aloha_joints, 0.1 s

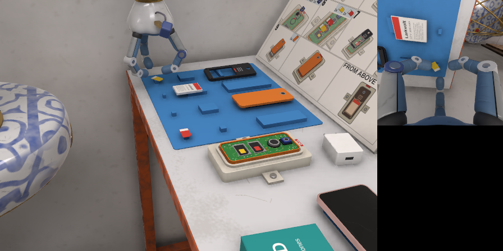R joints -11 25 16 120 -11 37 -117, 413 162 27, -1 -1 -100, -88 47 1, 35, tips 0 -26 133, 22 12 133, -22 13 132. Torso joints 451. Camera 228 -538 337, 30 80 -52, 93 -36 -1
[-0.191, 0.443, 0.280, 2.091, -0.200, 0.642, -2.047, 0.25, 0.000, -0.026, 0.133, 0.022, 0.012, 0.133, -0.022, 0.013, 0.132, 0.451]

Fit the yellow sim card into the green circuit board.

[-0.195, 0.456, 0.275, 2.093, -0.206, 0.628, -2.041, 0.25, 0.000, -0.026, 0.133, 0.022, 0.012, 0.133, -0.022, 0.013, 0.132, 0.451]
